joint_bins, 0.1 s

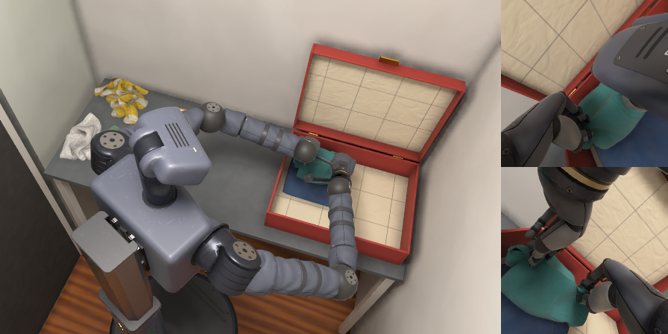R joints 52 39 -64 84 36 -29 23, 688 -153 112, 39 12 -91, 79 47 40, 3, tips 15 37 125, 20 55 127, 4 55 126, -13 48 122, -28 49 109. L joints 77 -5 -95 59 41 -82 87, 641 -54 110, 0 9 -100, -95 -31 -3, 1, tips 16 -32 123, 21 -49 125, 2 -46 125, -13 -47 121, -28 -49 109. Torso joints 733. Base. Camera -253 -478 1484, 44 33 -83, 68 -73 7

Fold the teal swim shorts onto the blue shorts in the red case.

126 129 129 129 127 129 129 0 128 128 128 128 128 128 128 128 128 128 128 128 128 128 128 124 128 132 129 122 126 127 0 128 128 128 128 128 128 128 128 128 128 128 128 128 128 128 128 128 128 128
